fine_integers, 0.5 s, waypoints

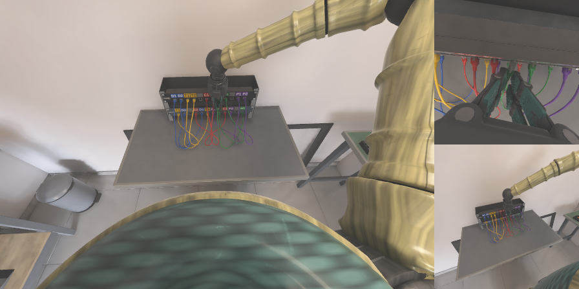R 745 -40 174, 20 -3 -98, -19 -98 -1, 11. Base. Head -3 54. Camera 123 -5 677, 59 -3 -81, -5 -100 0
74482,-3970,17352,31028,-2958,3232,1137,0,0,0,-485,9402

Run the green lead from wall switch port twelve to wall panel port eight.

75045,-4634,18019,31475,-693,958,41,2,2,4,-479,9395
